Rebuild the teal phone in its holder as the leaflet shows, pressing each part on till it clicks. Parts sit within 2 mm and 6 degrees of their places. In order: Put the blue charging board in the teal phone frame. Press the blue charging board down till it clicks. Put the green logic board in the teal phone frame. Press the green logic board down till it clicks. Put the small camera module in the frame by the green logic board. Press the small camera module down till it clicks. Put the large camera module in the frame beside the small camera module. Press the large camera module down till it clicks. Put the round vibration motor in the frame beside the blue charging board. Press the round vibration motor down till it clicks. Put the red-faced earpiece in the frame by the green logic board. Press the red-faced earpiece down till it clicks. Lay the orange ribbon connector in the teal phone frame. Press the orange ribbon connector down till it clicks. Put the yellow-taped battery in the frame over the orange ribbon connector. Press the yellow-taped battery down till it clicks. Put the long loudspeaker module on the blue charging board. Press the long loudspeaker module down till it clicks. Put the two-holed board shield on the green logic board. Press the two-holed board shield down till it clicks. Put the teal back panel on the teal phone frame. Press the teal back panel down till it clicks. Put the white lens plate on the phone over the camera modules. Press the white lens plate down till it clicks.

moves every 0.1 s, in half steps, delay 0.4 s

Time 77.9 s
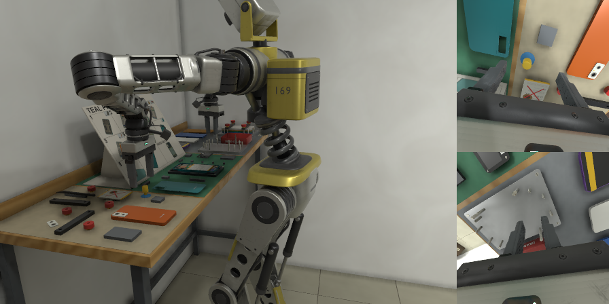C516 R480586644500600499410500543029e552524644 L434591498500600500471500404087e434509431

R507516607502446501500
R505534569502460501500
R500546526503474499500
R498534503
R497512501
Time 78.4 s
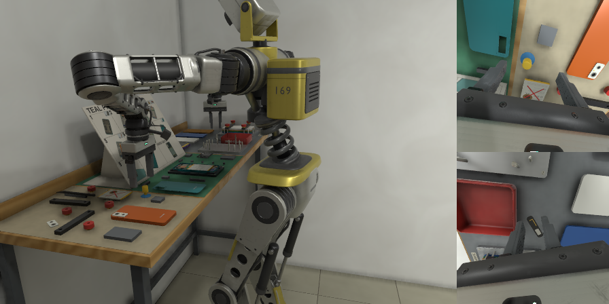C516 R483587674500600499400500493029e548524644 L434591498500600500471500404087e434509431

R500502500500498500500
hold
hold
R498522499
R500540500
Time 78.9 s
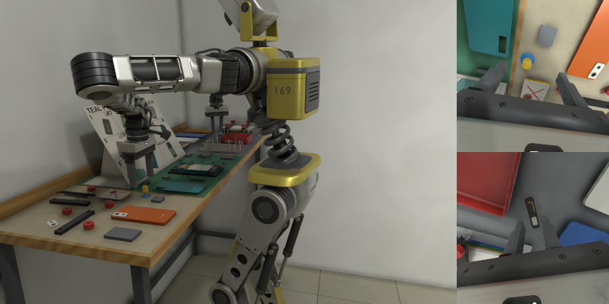C516 R483594683500600500404500472029e542527643 L434591498500600500471500404087e434509431

R500542500
R500532500
R498522499
R500512500
hold
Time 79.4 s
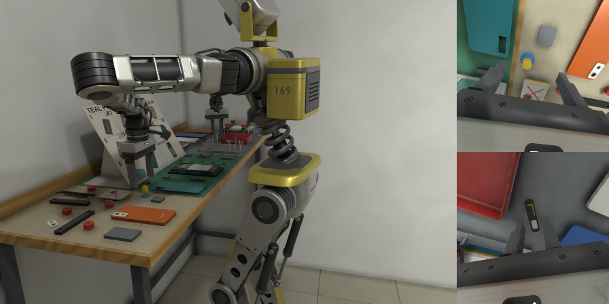C516 R483600683500600500404500472029e541529642 L434591498500600500471500404087e434509431

R500502500
R500502500500500500485
hold
hold
hold
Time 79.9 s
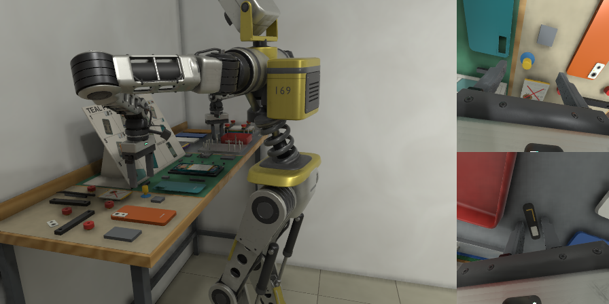C516 R483604683500600500404500471029e540531642 L434591498500600500471500404087e434509431

hold
R500502500500500500497
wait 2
R500490500
R498472499
R500440500500502500500
R501418491500506500500
R500430451500510500500
R501456407500512500500e554472507
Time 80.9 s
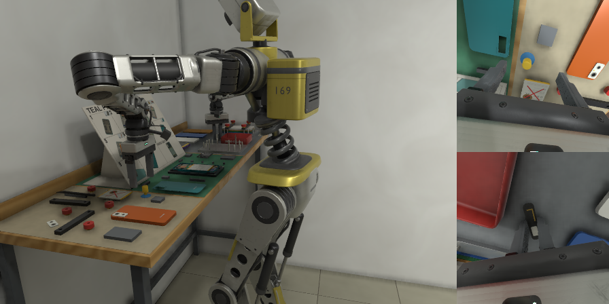C516 R483602683500600500404500471016e541530642 L434591498500600500471500404087e434509431

R504480383500514500500
R503496373497516501500
R503502370497518501500
R501502369498518499500
R503502370498516499500
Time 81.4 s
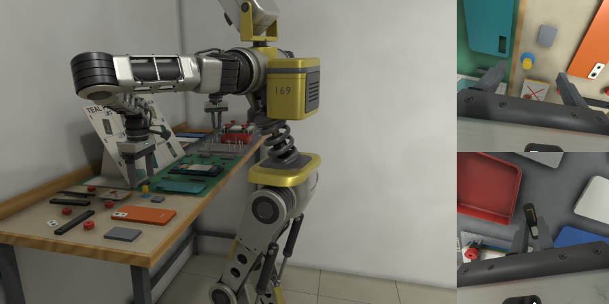C516 R483586669500600501402500479016e552522644 L434591498500600500471500404087e434509431

R501502369497516501500
R502504367497516501500
R503504370498516499500
R501506372498516499500
R503510373498518499500
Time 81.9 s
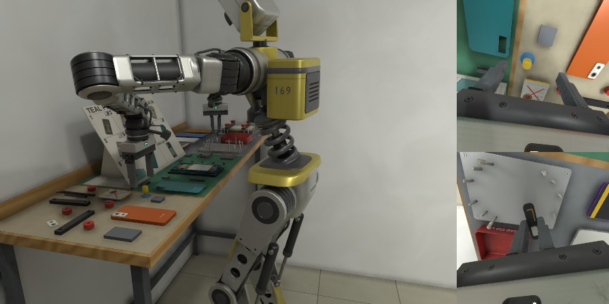C516 R484586634500600501400500495016e555523643 L434591498500600500471500404087e434509431

R503512373499518502500
R501514372499516502500e416538476
R501514372498516499500e404542465
R503514373498518499500e401548451
R503514373498518499500
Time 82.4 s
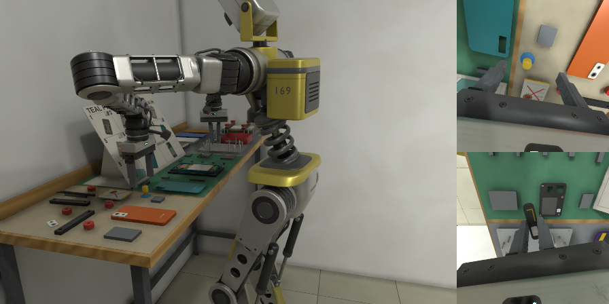C516 R484588602500600500400500508016e544529642 L434591498500600500471500404087e434509431

R503514380498514499500
R503522408500510500500
R501528442499508502500
R501520472
hold
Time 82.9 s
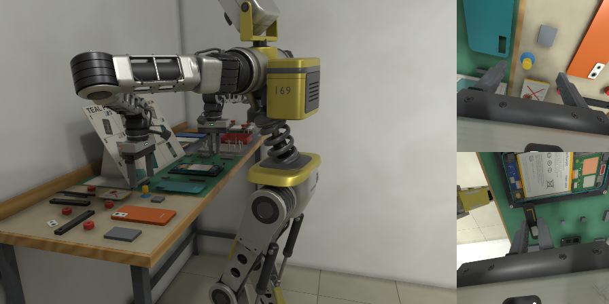C516 R485592564500600500403500525016e513545627 L434591498500600500471500404087e434509431

hold
hold
R497510501
R496520502
R498518503
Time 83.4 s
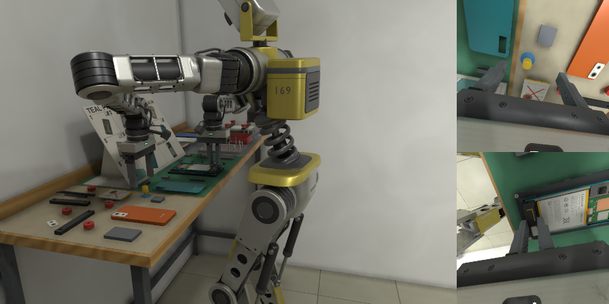C516 R485596553500600500404500529016e509549621 L434591498500600500471500404087e434509431

R502510501500500500506
R500504500
hold
R496494500
R494490501500500500484
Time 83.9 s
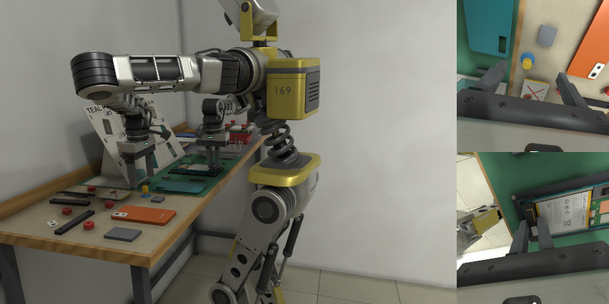C516 R485600553500600500404500529022e510550621 L434591498500600500471500404087e434509431

R494492501
hold
hold
hold
R500508500
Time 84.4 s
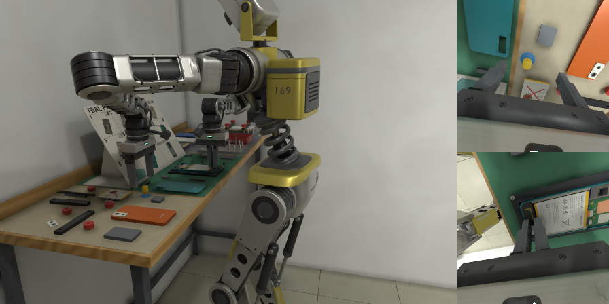C516 R484598553500600500404500529003e510549621 L434591498500600500471500404087e434509431

R500516500
R502518501
R503516499
R503516499
hold
hold
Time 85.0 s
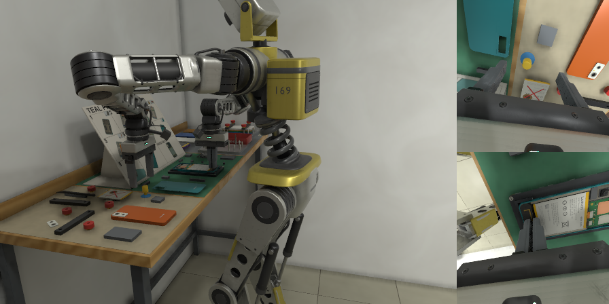C516 R484600553500600500404500529003e510550621 L434591498500600500471500404087e434509431

R503500499
R501484503499500497540
R494466525500500500540
R487458555500500500540
R480472586500500500521
R476492607
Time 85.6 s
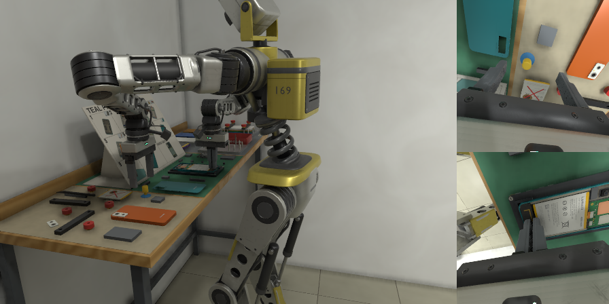C516 R484600553500600500404500529003e510550621 L434591498500600500471500404087e434509431

R473500617
R473500617
R473500617
R476502612
R481512585
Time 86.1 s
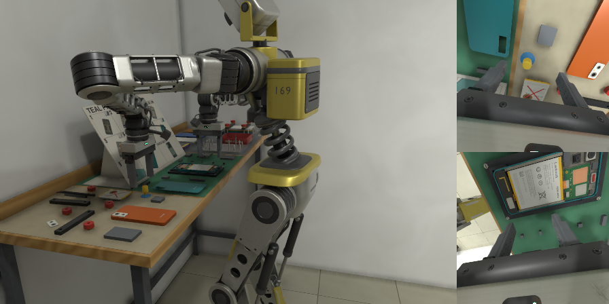C516 R479593574500600500404500529064e523539634 L434591498500600500471500404087e434509431

R488520554
R494516525
hold
hold
R501500498
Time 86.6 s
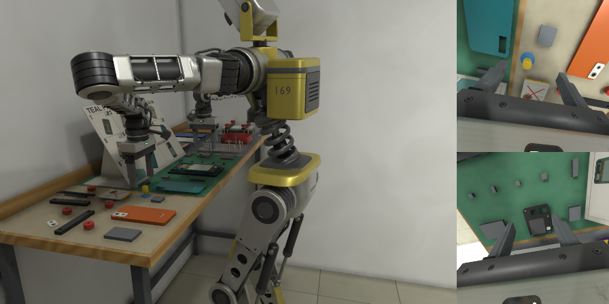C516 R473594602500600499404500530064e535534640 L434591498500600500471500404087e434509431

hold
hold
R500514500
R502526501
R502526501
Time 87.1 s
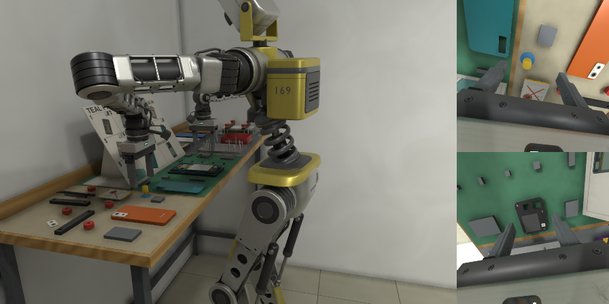C516 R473596604500600500404500529064e535534640 L434591498500600500471500404087e434509431

R500520500
R498512499
R500508500
hold
hold
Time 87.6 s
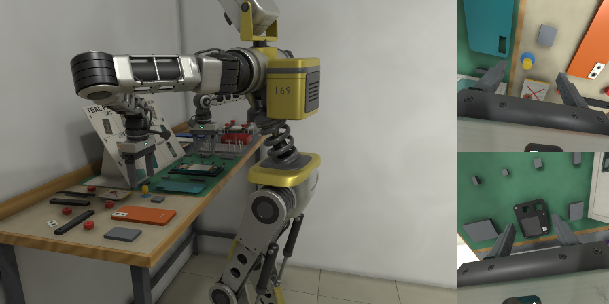C516 R473601604500600500404500529064e535536639 L434591498500600500471500404087e434509431

R500500500500500500485
hold
hold
hold
hold
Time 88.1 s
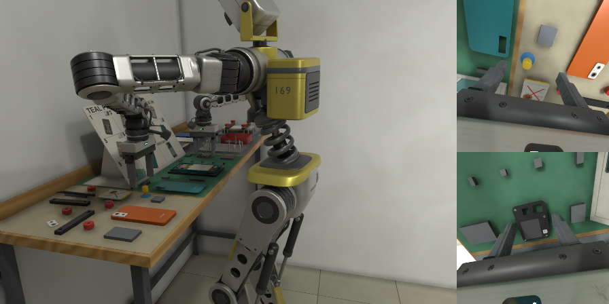C516 R473602604500600500404500529055e535536639 L434591498500600500471500404087e434509431

R500500500500500500497
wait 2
R500486500
R499472497
R493460481
R482456461
R469470432
R461490408
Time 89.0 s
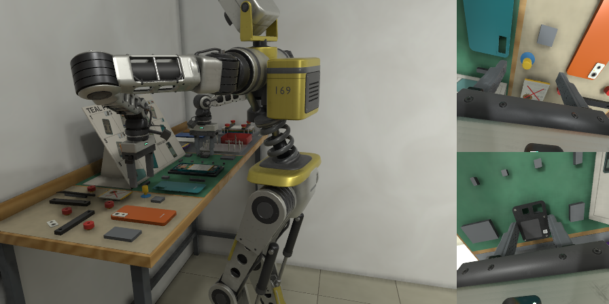C516 R473599603500600500404500529051e535535639 L434591498500600500471500404087e434509431

R458500397
R458500397
R459500399
R460504405
R470514430
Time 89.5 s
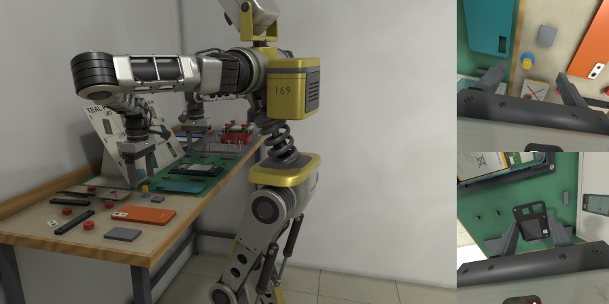C516 R465593584500600500404500529051e518538633 L434591498500600500471500404087e434509431

R483522459
R493518484
hold
hold
R500500500
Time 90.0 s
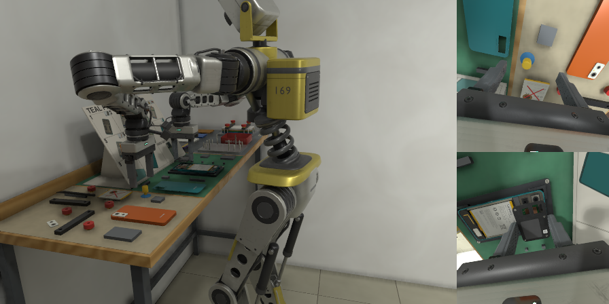C516 R456595562500600500404500529051e501542618 L434591498500600500471500404087e434509431

hold
R500508500
R502516501
R502516501
R500510500500500500506
hold
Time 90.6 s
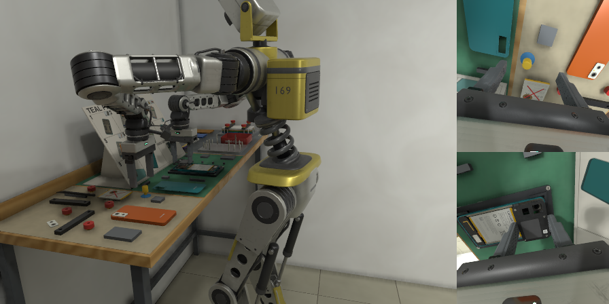C516 R455596562500600500404500529051e501543618 L434591498500600500471500404087e434509431

R500502500
hold
R502500501
R504494505
R505490508
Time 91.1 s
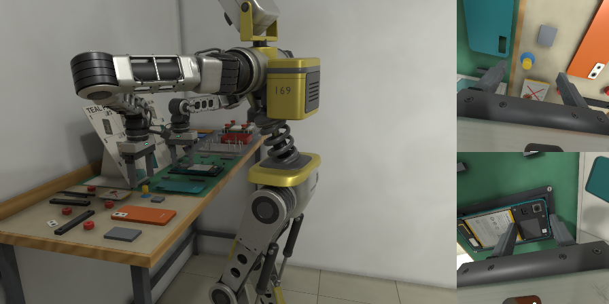C516 R455599562500600500404500529057e502544618 L434591498500600500471500404087e434509431

R503492507
hold
hold
R500500500500500500460
R500500500500500500460
R500500500500500500471
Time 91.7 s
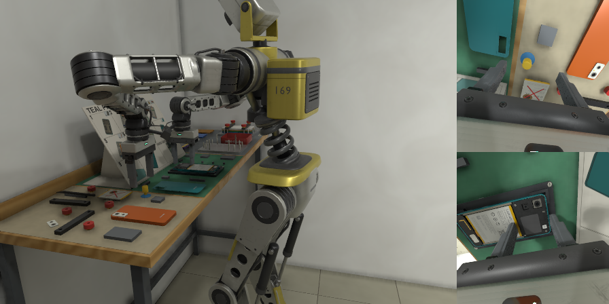C516 R456598563500600500404500529057e503543619 L434591498500600500471500404087e434509431

hold
R500502500
R500510500
R500518500
R500520500
R500524500
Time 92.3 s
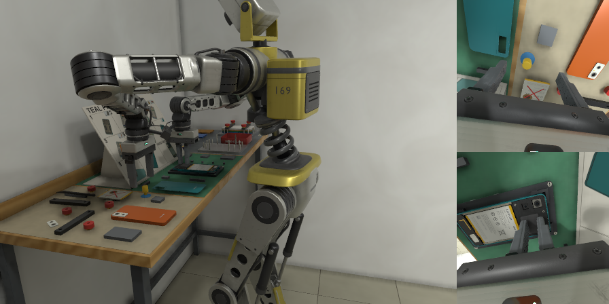C516 R456598563500600500404500529016e503543619 L434591498500600500471500404087e434509431

R500524500
hold
R500524500
hold
R500520500 L502500504
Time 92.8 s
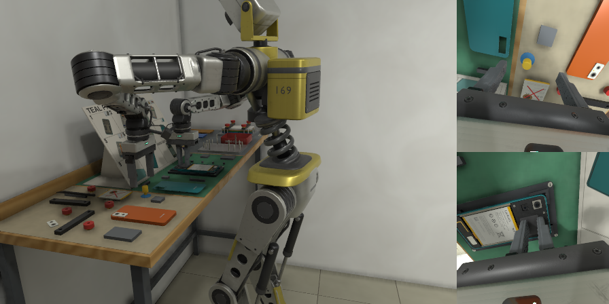C516 R456600563500600500404500529016e503544619 L434591498500600500471500404087e434509431

R500502500 L528502520
R502482504500500500540 L559504538
R511460523500500500540 L586506555
R526450549500500500540 L600508562
R542462577500500500531 L583518551
R551476600 L554526534e478522573
R556484607 L527518517
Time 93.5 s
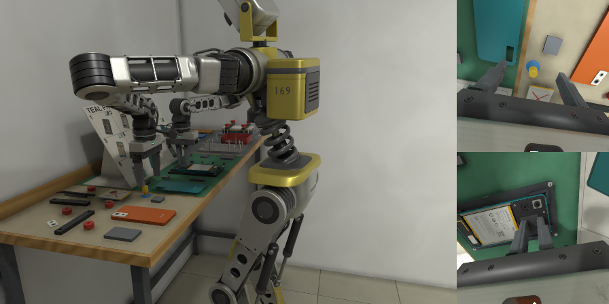C516 R457597564500600500404500529034e504542621 L443591503500600500472500404087e428510441

R556486607
R557486606
R556484607
R556484607
R554486604
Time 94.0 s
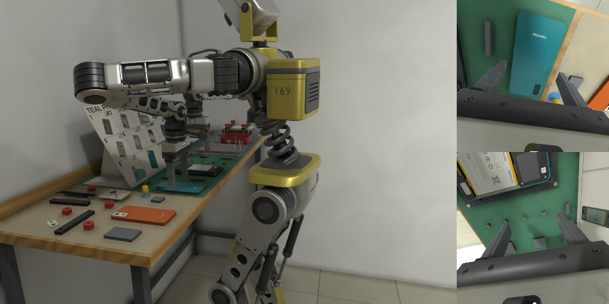C516 R470589588500600500404500529080e527534638 L459596513500600500472500404087e422515457

R543490583
R532492559
R516496531
hold
hold
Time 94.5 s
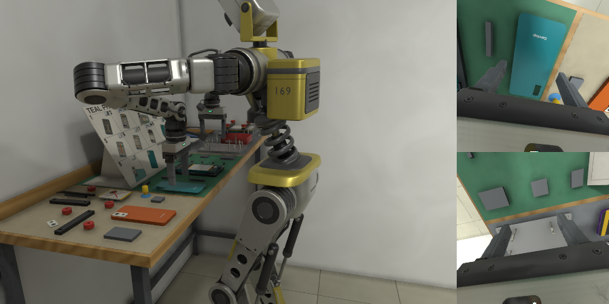C516 R485585617500600500404500529080e554525643 L459596513500600500471500404087e422515457

hold
R500500500 L499514502
L496526502
L497526501
L500520500
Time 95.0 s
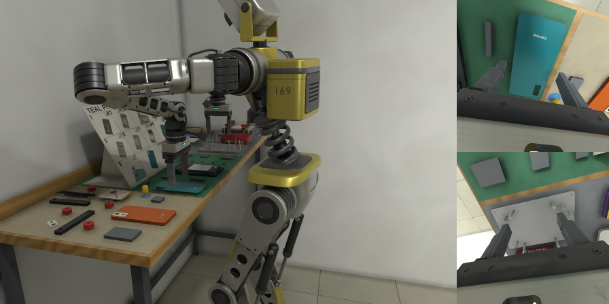C516 R488584623500600500404500529080e557524643 L459596513500600500472500404087e422514457

L499514502
L500508500
hold
hold
L500500500500500500484
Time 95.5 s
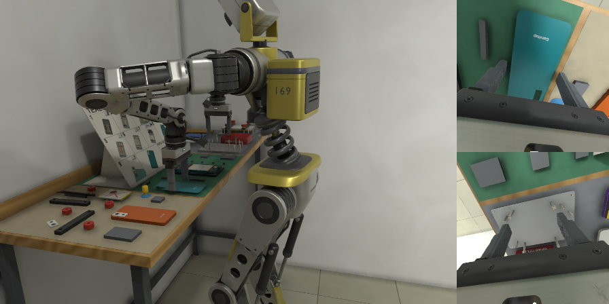C516 R488584623500600500404500529080e557524643 L458601513500600500471500404087e422518458

hold
hold
hold
hold
hold
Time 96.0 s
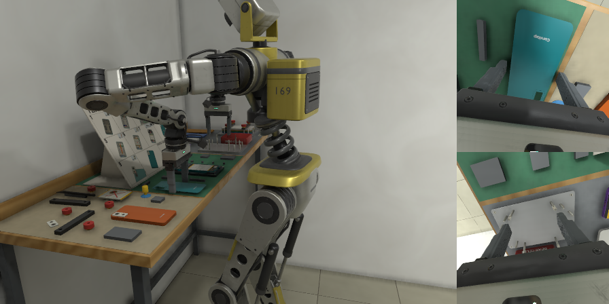C516 R488584623500600500404500529080e557524643 L458602513500600500472500404074e422518458

L500488500
L501474503
L505458519
L507452542
L514470572
L519490599e492498612
L523500608
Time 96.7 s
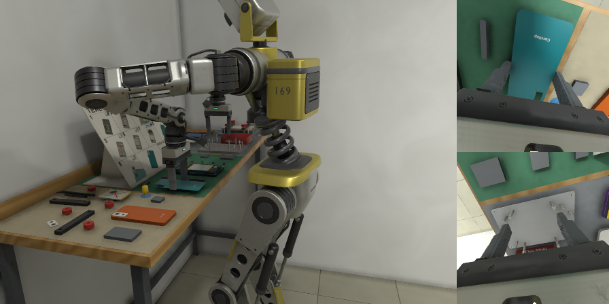C516 R488584622500600500404500529080e557524643 L459598514500600500472500404074e422515459

L523500611
L526500607
L523502601502502501500
L515512575
L508520547
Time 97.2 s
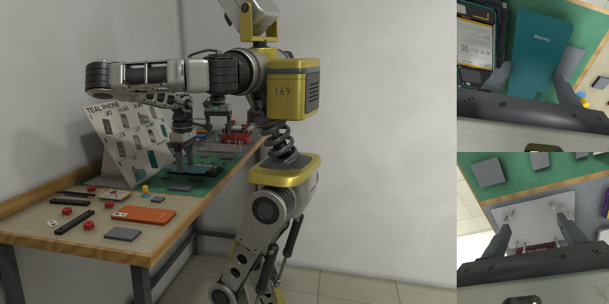C516 R488584623500600500404500529080e557524643 L464593537500600499471499404074e422515487

L504516521
hold
hold
hold
hold
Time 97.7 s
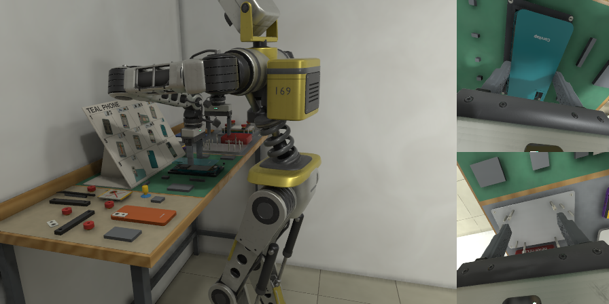C516 R488584623500600500404500529080e557524643 L468595558500600499471499404074e427519503

L500512500
L499522502
L499518502
L499510502500500500510
L500506500500500500506
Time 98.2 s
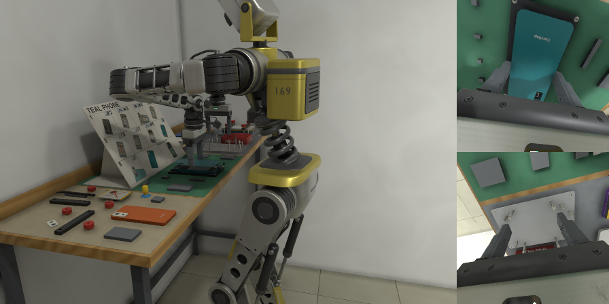C516 R488584623500600500404500529080e557524643 L468596558500600500471500404074e427520503

L500500500
L500494500
L500490500500500500460
L500492500500500500460
L500496500500500500486
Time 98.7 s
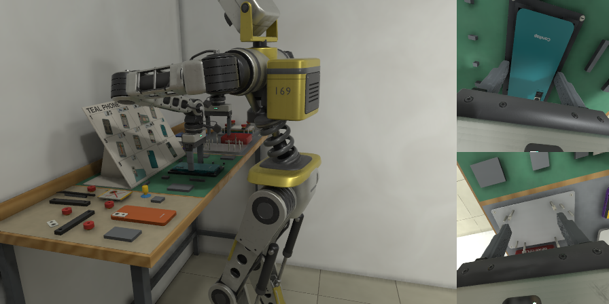C516 R488584623500600500404500529080e557524643 L468599558500600500471500404080e428522503

hold
L500502500
L500510500
L500520500
L500526500
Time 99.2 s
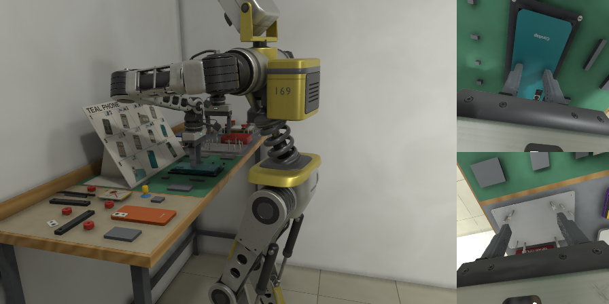C516 R488584623500600500404500529080e557524643 L468598558500600500471500404036e428521503

L498534499
L500534500
hold
hold
hold
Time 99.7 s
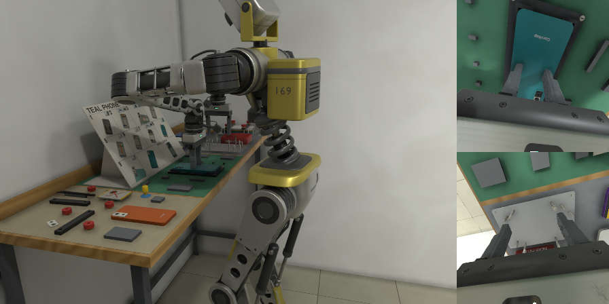C516 R488584622500600500404500529080e557524643 L468599558499600500471500404036e428522503

L498510499
L496486495498498499496
L483466478500490500500
L466458456502478501500
L444474430500460500500
L429492414500444500500e476484391
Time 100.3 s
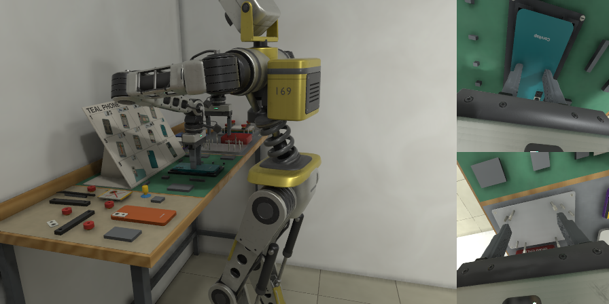C516 R488584623500600500404500529080e557524643 L468599558500600500471500404034e427521503

L424500406500434500500e483486379
L424500406500430500500e494488376
L426500407498430499500
L426500407498430499500
L424502406499428502500
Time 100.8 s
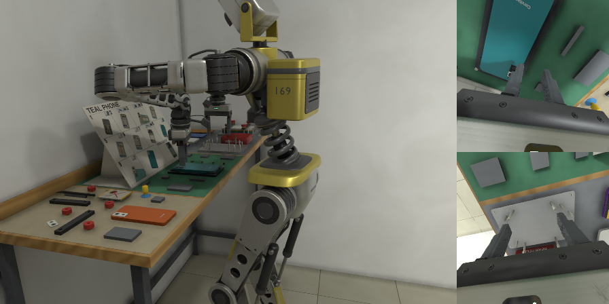C516 R488584623500600500404500529080e557524643 L454592541500600500506500400032e421515478

L423502408499428502500
L423500408500430500500
L424500406500430500500e542490416
L426500407497430501500
L425500409497428501500
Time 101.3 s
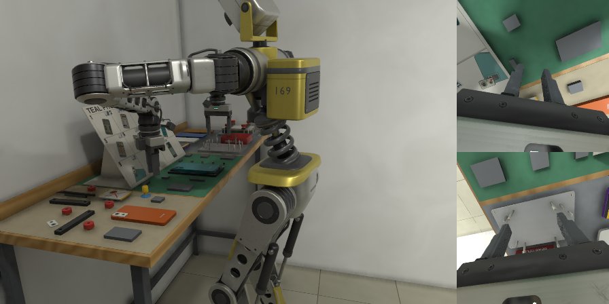C516 R488584623500600500404500529080e557524643 L435593518500600500563500422032e424514451

L423502408500428500500
L424502406500430500500
L426500407499430502500
L426500407499430502500
L425500409500432500500
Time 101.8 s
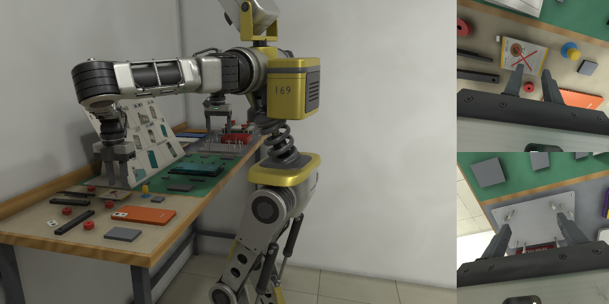C516 R488584623500600500404500529080e557524643 L412592490500600500599500486032e438513426

L429500414500438500500
L445506433497456501500
L463510454499472502500
L480508479499488502500
hold
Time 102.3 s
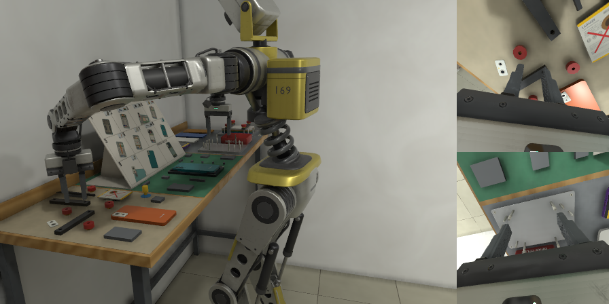C516 R488584623500600500404500529080e557524643 L391593465500600501586499550032e442514420

L500500500
L500500500500500500500
hold
L500504500
L499520502
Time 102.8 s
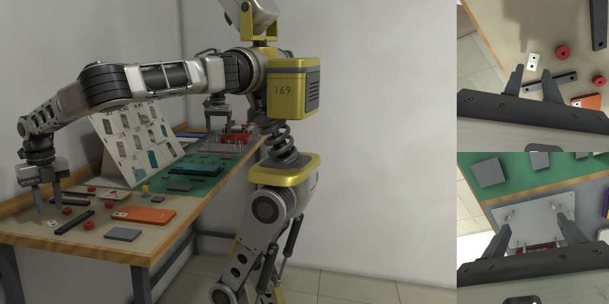C516 R488584623500600500404500529080e557524643 L384594456500600500576500565032e442515421

L499538502e484502514
L497540501
L497530501
L500520500
L500512500
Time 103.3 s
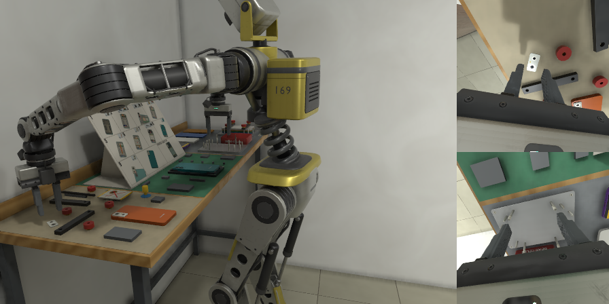C516 R488584623500600500404500529080e557524643 L384597457500600500576500565032e440515423

hold
hold
L500500500500500500485
hold
hold
